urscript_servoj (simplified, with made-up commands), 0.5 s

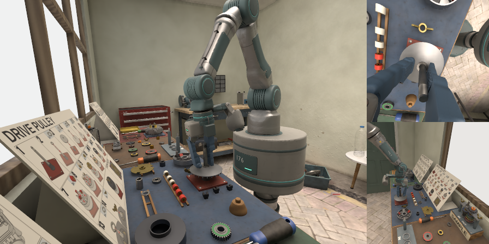R joints -16 28 116 3 41 -70, 464 134 67, -10 1 -99, -99 11 10, 31. Torso joints 181. Base. Camera 789 606 300, -44 -88 -16, -89 46 -5
servoj([-0.2778, 0.4868, 2.0325, 0.0593, 0.7169, -1.2279])
rq_move(167)
set_torso([0.181])
set_base([0.000, 0.000, 0.0000])

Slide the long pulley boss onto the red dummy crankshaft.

servoj([-0.2788, 0.4083, 2.0181, 0.0492, 0.8041, -1.2153])
